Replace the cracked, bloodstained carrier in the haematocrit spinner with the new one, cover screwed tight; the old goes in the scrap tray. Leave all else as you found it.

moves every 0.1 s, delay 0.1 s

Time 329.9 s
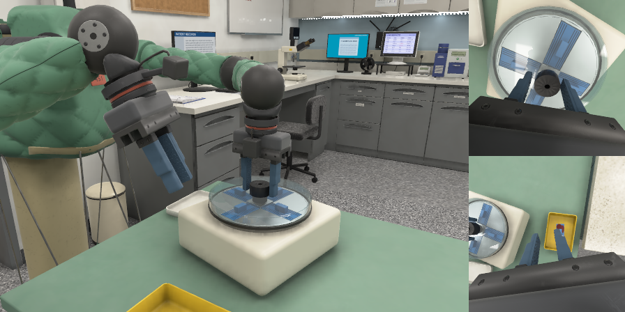C518 R481550373544589489476499403028e341552380 L513578431500600500592500460054e502527558

L499498502500447500500
L499498501500446500500
L499498501500446500500
L499498501500445500500e493509491
L499499502500446500500
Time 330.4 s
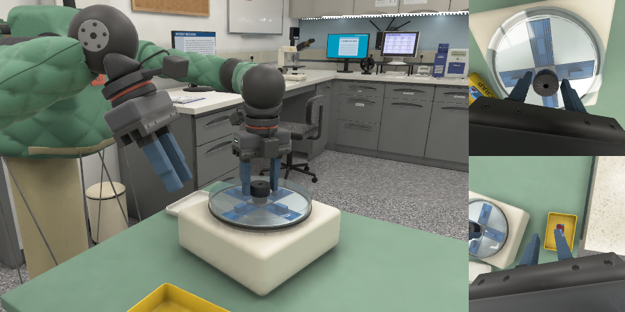C518 R481550373544589488476499403028e341552380 L513578431499600500588500548054e502528558

L499499502500446499500
L499498501500446499500
L499498501500450500473e492509488
L499498501500468500500
L499498502500491500500
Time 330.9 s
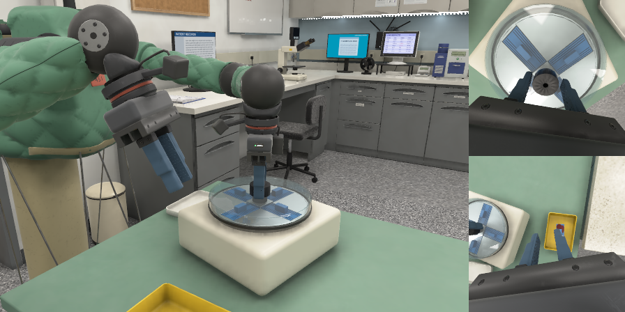C518 R481550373544589488476499403028e341552380 L513578431500600500506500600048e502532558

L499498503500520500500
L499498503500543500500
L499498503500553500500
L500498503500556500500
L500498503500555500500
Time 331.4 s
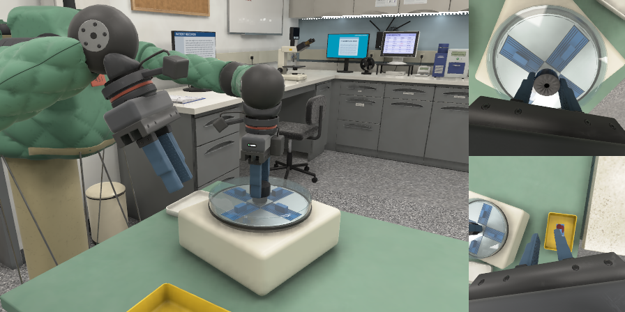C518 R481550373544589488476499403028e341552380 L513578431500600500547500588043e502530558

L500498503500555500500e494500491
L499498503500554500500
L499498503500554500500
L499498503500555500500
L499498503500556500500
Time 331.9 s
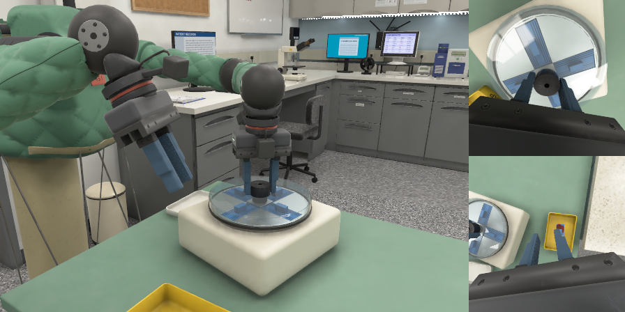C518 R481550373544589489476499403028e341552381 L513578431500600500600500507043e502528558

L499498503500555500500
L499498503500555500500
L499498503500555500500
L499498503500554500500e494503491
L499498503500554500500
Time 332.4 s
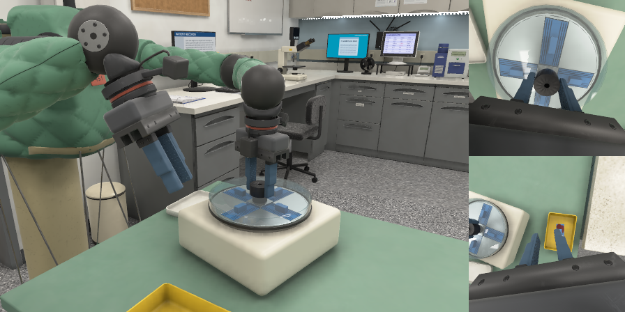C518 R481550373544589489476499403028e341552381 L513578431500600500557500418043e502524558

L499498503500555500500
L499498503500554500500
L499498503500554500500
L499498504500554500500
L499498504500551500500
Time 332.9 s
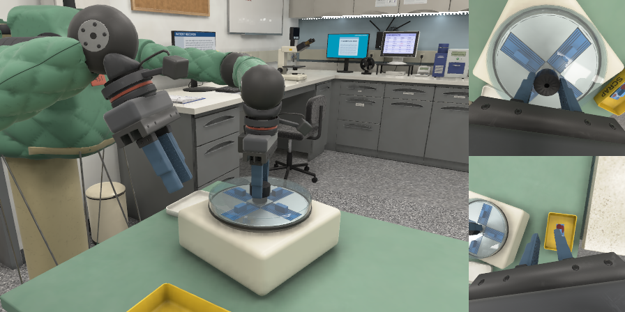C518 R480550373544589488476499403028e341552380 L513578431500600500460500408043e503523558

L499498504500533500500
hold
hold
L500498502500502500500
hold
L500498502500505500500
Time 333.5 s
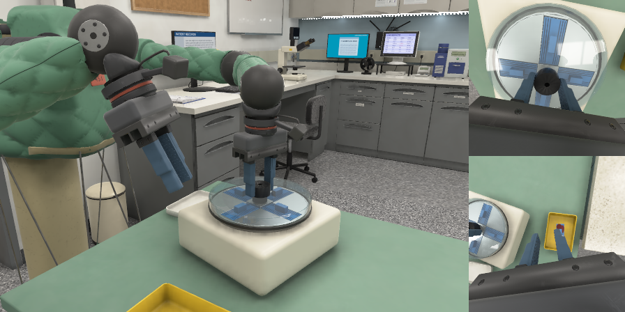C518 R481550373544589489476499403028e341552380 L513578431500600500422500437043e503522559

L500498503500522500500
L500498503500537500500
L500498502500529500500
hold
hold
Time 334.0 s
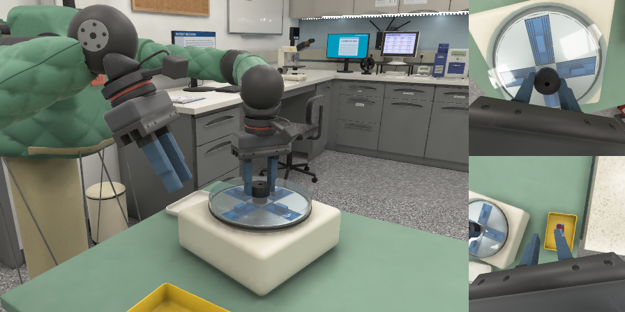C518 R480550373544589488476499403028e341552380 L513578431500600500406500467043e503521559

hold
L500498502500503500528
hold
hold
hold
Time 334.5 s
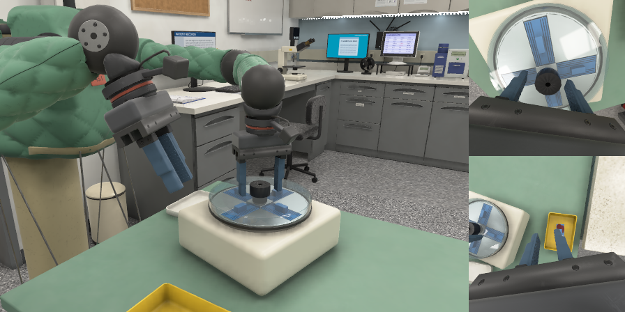C518 R481550373544589489476499403028e341552380 L514578431500600500405500469070e503521559

L498497501
L498489501
L499479503
L498471509497499499500e502495501
L497467516495497497506
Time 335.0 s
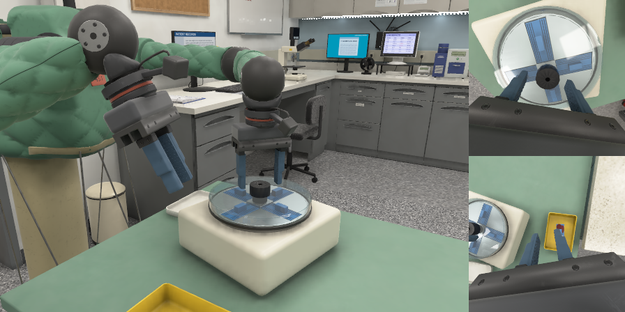C518 R481550373544589489476500403028e341552381 L513571432501600499405500470070e504518561

L497472528492493496500
L496477538488491494511
L495481543487490493500
L495482542487490493504
L494482541487490494500
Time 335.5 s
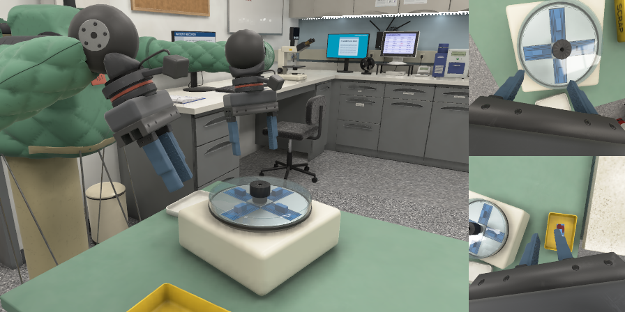C518 R481550373544589488476499403028e341552381 L512560449512598482410503456085e514515583

L495483540488490494503
L496484536489491494500
L496486530491493495500
L497490524493494497500
L497493517495496498500
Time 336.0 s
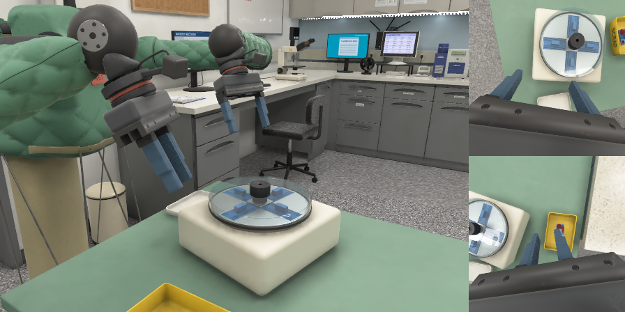C518 R480550373544589489476499403028e341552381 L510552468527590465419502442088e521513609

L498496509
hold
hold
L499498501
hold
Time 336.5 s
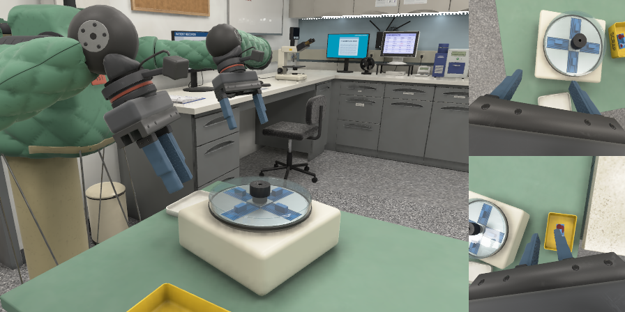C518 R481550373544589489476499403028e341552381 L510551470529588463420501440088e521514614

hold
hold
hold
hold
hold
